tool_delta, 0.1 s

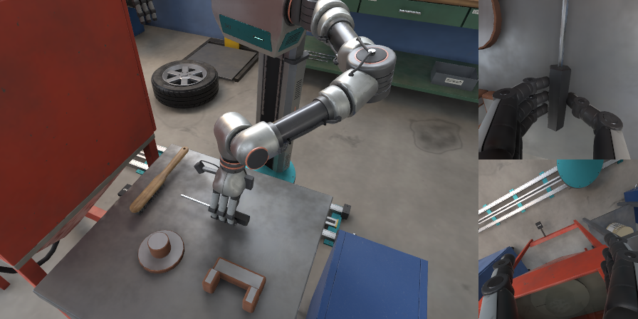R -354 360 1102, 0 100 0, 71 0 -71, 126, tips 0 -75 145, 23 74 147, 0 74 147, -23 74 147. L -26 641 470, -7 99 -16, 42 17 89, 21, tips 0 18 143, 23 -20 146, 0 -20 146, -23 -20 146. Base. Camera 1526, 0 69 72, 100 0 0

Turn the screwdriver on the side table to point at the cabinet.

R500500500i500500500m500500500r500500500 L500501508500500500485t500480491i500514495m500514495r500514495 B500500500
